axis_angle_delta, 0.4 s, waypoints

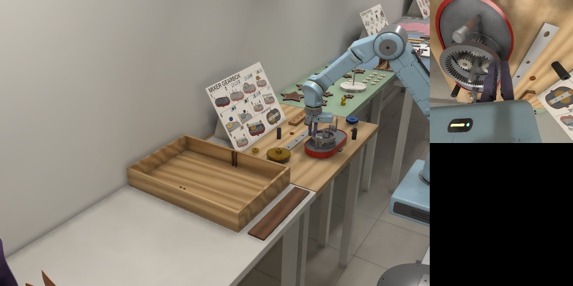R 553 91 925, 0 0 -100, 89 46 0, 7. Base. Camera -121 1568 1702, 56 -70 -46, -79 -61 -4

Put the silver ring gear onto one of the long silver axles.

position: -0.1 0.1 -0.5; rotation: -0.47 0.88 0.07 0.2; gripper: 0.0
base: 0.0 0.0 0.0
